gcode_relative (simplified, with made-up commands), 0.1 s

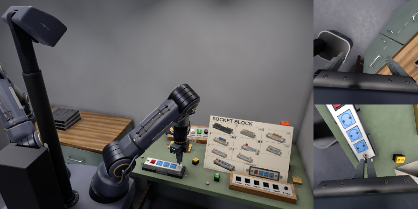R 381 -398 90, 0 0 -100, 89 -45 0, 7. L 331 471 180, 0 0 -100, 92 40 0, 110. Base. Camera -561 -510 877, 88 21 -43, 22 -97 -3

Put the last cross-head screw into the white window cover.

T1 G91 G1 X0.1 Y0.3 Z-2.3 A0.0 B0.0 C0.0 S0.3
